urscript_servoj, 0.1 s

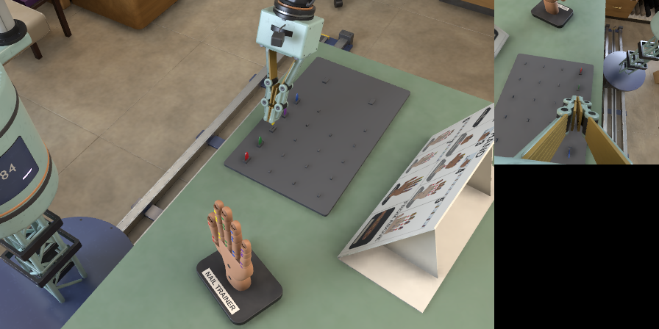R joints -52 54 105 -21 41 160, 505 475 73, 0 -37 -93, -100 0 0, 1. Torso joints 235. Base. Camera 972 -275 968, -37 51 -78, 84 55 -5
servoj([-0.9023, 0.9404, 1.8286, -0.3649, 0.7075, 2.7910])
rq_move(254)
set_torso([0.235])
set_base([0.000, 0.000, 0.0000])

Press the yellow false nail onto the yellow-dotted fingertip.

servoj([-0.9002, 0.8860, 1.8637, -0.4012, 0.7212, 2.7244])
rq_move(255)
set_base([0.000, 0.000, -0.0001])
